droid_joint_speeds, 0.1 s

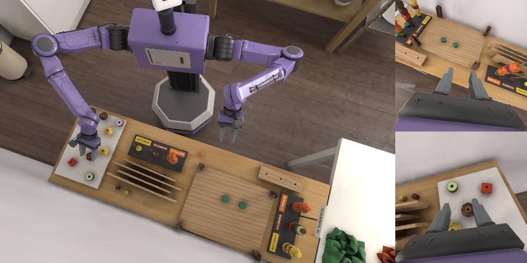R joints 135 54 31 112 -105 -57 -80, 600 -338 88, 64 -19 -74, -28 -96 0, 51. L joints 152 85 53 135 52 92 23, 473 301 249, 67 0 -74, 0 -100 0, 39. Torso joints 699. Base. Camera 701 207 1303, -23 -3 -97, -12 99 0

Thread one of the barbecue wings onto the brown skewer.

[0.00, 0.00, -0.02, -0.05, 0.04, 0.08, -0.09, 0.46, 0.00, 0.00, 0.00, 0.00, 0.00, 0.00, 0.00, 0.59, 0.000, 0.000, 0.000, 0.00]
